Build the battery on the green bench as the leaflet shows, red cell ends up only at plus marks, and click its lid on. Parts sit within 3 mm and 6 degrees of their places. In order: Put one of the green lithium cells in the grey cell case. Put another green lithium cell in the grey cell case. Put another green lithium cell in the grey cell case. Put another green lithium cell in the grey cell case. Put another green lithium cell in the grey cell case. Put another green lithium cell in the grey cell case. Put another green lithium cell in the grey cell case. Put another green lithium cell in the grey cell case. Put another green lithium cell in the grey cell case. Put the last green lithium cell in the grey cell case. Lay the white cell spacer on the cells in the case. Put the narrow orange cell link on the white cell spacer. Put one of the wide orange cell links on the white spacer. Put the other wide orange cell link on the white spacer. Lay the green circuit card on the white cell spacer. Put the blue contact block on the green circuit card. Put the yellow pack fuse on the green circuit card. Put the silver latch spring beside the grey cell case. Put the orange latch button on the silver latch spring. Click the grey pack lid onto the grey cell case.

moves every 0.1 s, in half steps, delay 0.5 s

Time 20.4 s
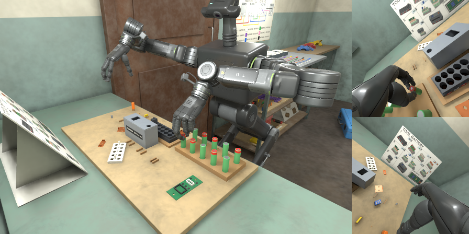C525 R435562491500600500427500432096t515488623i521606624m504606625r487607622l472604602e445538583 L505594416500600500573500568011t515466624i524440625m506441625r490459558l479461553e592544393

L459494552500516500500r499499499l500499499e447484515
L478518529e469504506
L495526511
L501516504
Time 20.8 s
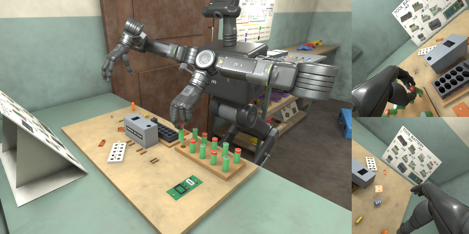C525 R435562491500600500427500432096t515488623i521606624m504606625r487607622l472604602e445538583 L500583422500600500577500564011t515466624i524440625m506441625r490459557l479459552e583538395

hold
hold
L503498500
hold
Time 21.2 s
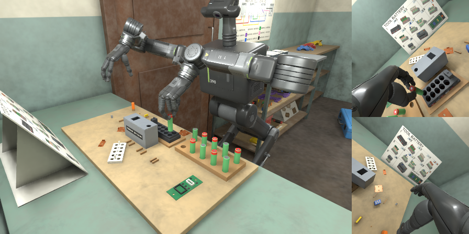C525 R435563491500600500427500432096t515488623i521606624m504606625r487607622l472604602e445538583 L492583431501600499582500557011t515466624i524440625m506441625r490458556l478458551e576538397

hold
hold
hold
L503498500
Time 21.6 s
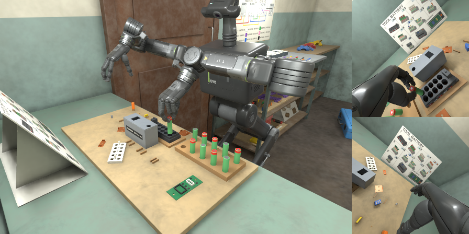C525 R435562491500600500427500432096t515488623i521606624m504606625r487607622l472604602e445538583 L492585431500600500582500557011t515466624i524440625m506441625r490458556l478458551e575538397

L504502499501500504500
L504504499
L503508497
L501508499i498507498r500499500
L503510500
L503508500
L503510500
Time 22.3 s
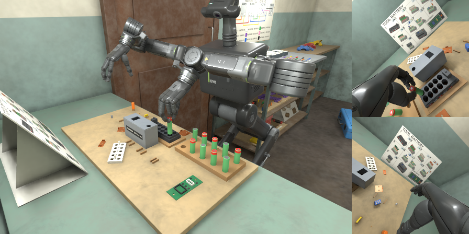C525 R435562491500600500427500432096t515488623i521606624m504606625r487607622l472604602e445538583 L492585431498600500582501557011t515466624i524440625m506441625r490458556l478458551e577539396

L503510500t501490497
L503510500
L503508500
L503508500
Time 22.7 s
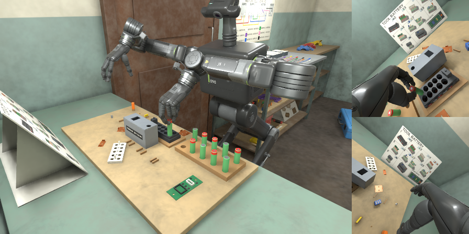C525 R435562491500600500427500432096t515488623i521606624m504606625r487607622l472604602e445538583 L492588431499600500582501557011t515466624i523440625m506441625r490457556l478458551e576540396

L501508501t501489497
L501510501
L503510500i499508498
L503510500
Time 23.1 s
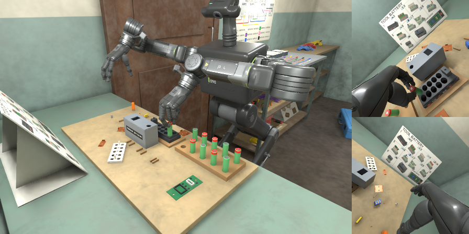C525 R435562491500600500427500432096t515488623i521606624m504606625r487607622l472604602e445538583 L492590431499600500582501557011t515466624i523440625m506441625r490457556l478458551e576541396

L503506500
hold
hold
L503500500t501494498i499504498m500502499
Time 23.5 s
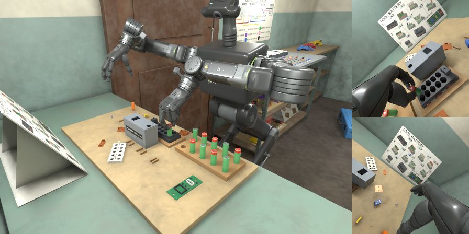C525 R435562491500600500427500432096t515488623i521606624m504606625r487607622l472604602e445538583 L492592431499600500582501557011t515466624i523440625m506441625r490457556l478458551e576543396

Lt501500500i500501500m500501500
Lt500501500i500499500m500499500
Lt500501500i500498500m500498500
Lt500502500i500498500m500497500
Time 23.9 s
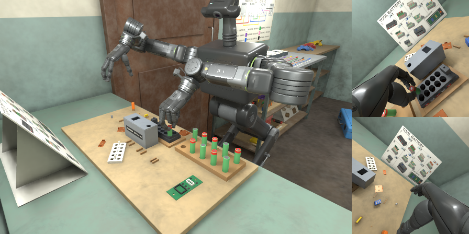C525 R435562491500600500427500432096t515488623i521606624m504606625r487607622l472604602e445538583 L492593431498600500582501557011t515466624i524440626m506441625r490457556l478458551e576544395

Lt500503500i500497500m500497500
Lt500503500i500497500m500497500
Li500497500r500502502l500501502
Li500499500m500498500r500501504l500501503
Lr500503505l501502506
